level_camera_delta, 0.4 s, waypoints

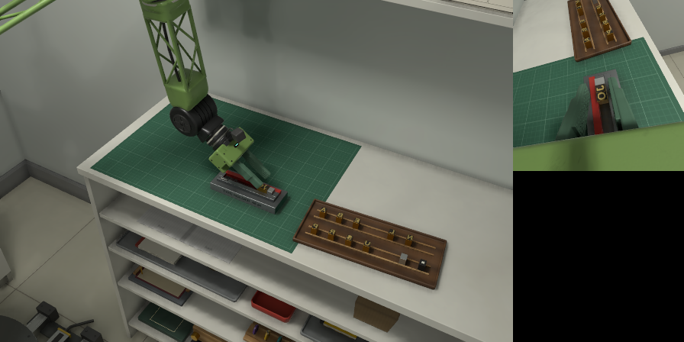R 30 861 956, 72 57 -39, -48 0 -88, 30. Base. Camera 924, 1 65 76, 100 -1 0

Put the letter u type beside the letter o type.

R617487417501496502500 B500500500
